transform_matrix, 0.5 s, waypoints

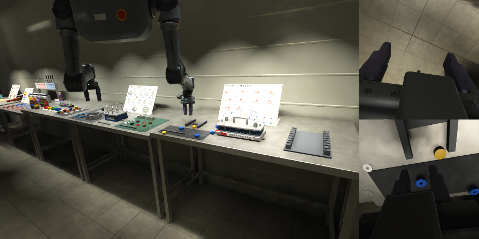R 367 -303 103, -8 3 -100, -51 -86 1, 35. L 342 361 260, 0 0 -100, -29 -96 0, 94. Base. Camera -1034 -328 505, 95 6 -30, 4 -100 -8
right matrix: 0.857 -0.510 -0.078 0.367 -0.508 -0.860 0.035 -0.303 -0.085 0.010 -0.996 0.103; gripper: 0.035
left matrix: 0.956 -0.294 -0.001 0.342 -0.294 -0.956 0.002 0.361 -0.002 -0.002 -1.000 0.260; gripper: 0.094
base: 0.000 0.000 0.000

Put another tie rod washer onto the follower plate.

right matrix: 0.859 -0.502 -0.103 0.419 -0.498 -0.865 0.058 -0.188 -0.118 0.002 -0.993 0.054
left matrix: 0.956 -0.294 -0.001 0.342 -0.294 -0.956 0.002 0.361 -0.002 -0.001 -1.000 0.260
